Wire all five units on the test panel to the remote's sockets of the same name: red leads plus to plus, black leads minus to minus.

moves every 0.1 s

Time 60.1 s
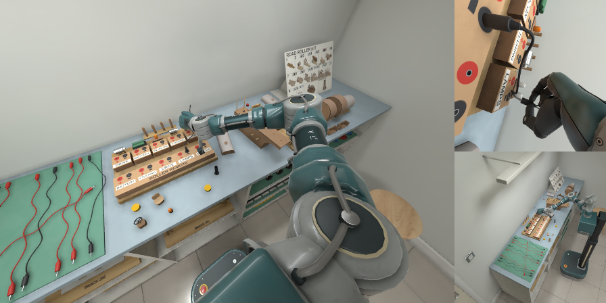C552 R459624395512553584401500513000t517537606i518559608m507545565r490542558l478541553e553568337 E464552

R500504503500500502500
R500508507500500503500
R501509505
R500506501500500501500
R500504500
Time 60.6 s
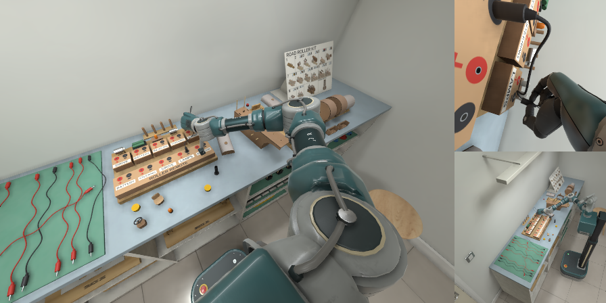C552 R459627398510554584401497514000t517537606i518559608m507545565r490542558l478541553e553570337 E464552

R500503499
R500502496
R499501494
R499500494
R499500494
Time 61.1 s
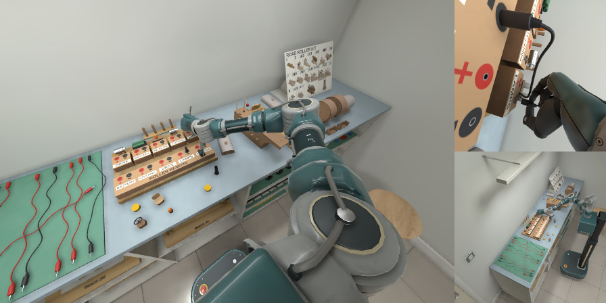C552 R459628396510554584401497514000t517537606i518559608m507545565r490542558l478541553e553571337 E464552

hold
hold
hold
R500501498t501506497i501494498m500500501r500500501
R500502498t502509494i502491495
R500503498t502512493i502488494m500500499r500501499l501501499
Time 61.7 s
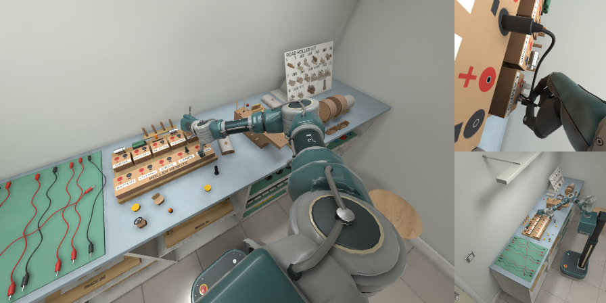C552 R459629396510554584401497514000t517537606i518559608m507545566r490542558l478541553e553572337 E464552

R500503499t503514492i503486492m500500498
R500504499t503516490i503484490r500501498
R500504498t504518488i504482488m500500499l500500499
R500505498t504520486i505480486
R501504498t504522484i504478484
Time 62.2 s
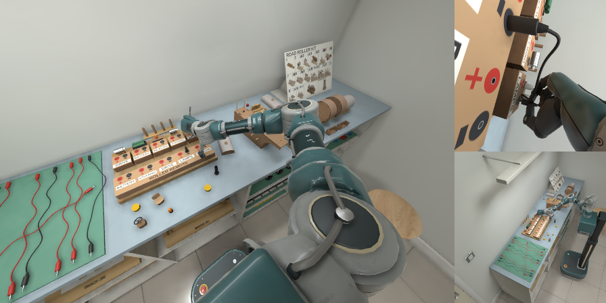C552 R459630396510553584401497514000t517538605i518559608m507545564r490543556l478541551e553572337 E464552

R501505499m500500499
R502506499t504522485
R502507498i505478484
R503508497
R503508497
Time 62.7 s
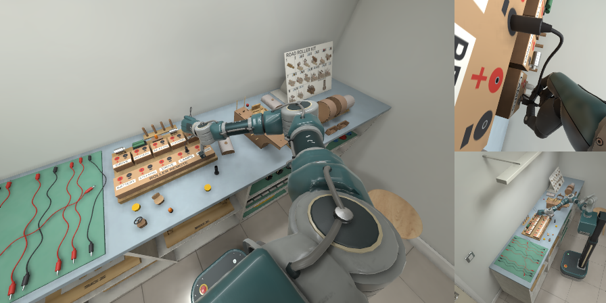C552 R459630396510553584401497513000t516538605i518559608m507545563r490543556l478541551e553573337 E464552

R502509496
R501509497
R500510497
R500510498
R501508499
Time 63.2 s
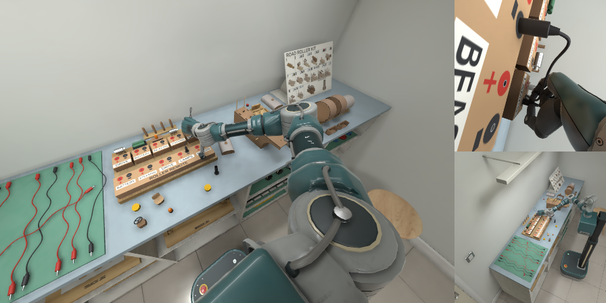C552 R459632396510553584401497514000t515538605i518559608m507545563r490543556l478541551e553574337 E464552

hold
R502510500
R502510499
hold
R501505499
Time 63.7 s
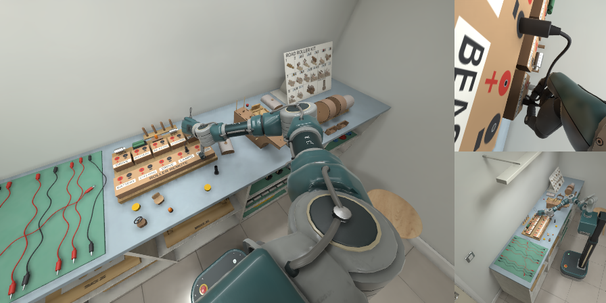C552 R459632396509553584401496513000t515538605i518559608m507545563r490543556l478541551e553574337 E464552

R500501499e498495502
R500500499
hold
hold
R500501499t503511494i503488493
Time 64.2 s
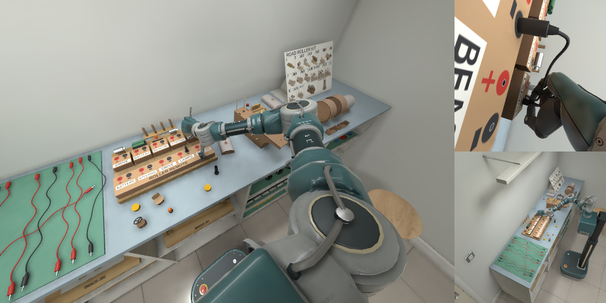C552 R459632396510554584401497513000t516538605i518559608m507545563r490543556l478541551e553573337 E464552

Rt500500499i500499500
R500501498t499499500i499501500
R500500497t499498500i498502500
R500492496t500498500i499502500
R500482493t500497501i499503500
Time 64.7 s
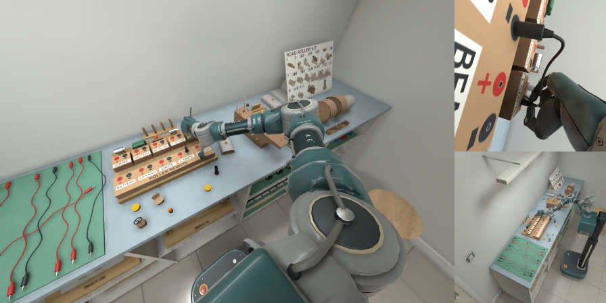C552 R459630394510554584401497513002t515536605i518561609m507545563r490543556l478541551e553572337 E464552

R499475487t501492501i499507499m500499504r500498503l500499501
R497472482499499500500t501486501i499512499m500498507r500499503l501498505
R494465478495498498500t499484502i498515500m500499508r500498507
R490461474490497497500t498485508i498516509m500500506l500499503
R483469469486495496500t499485514i499516517m500501504r500500503l500500502e494472505
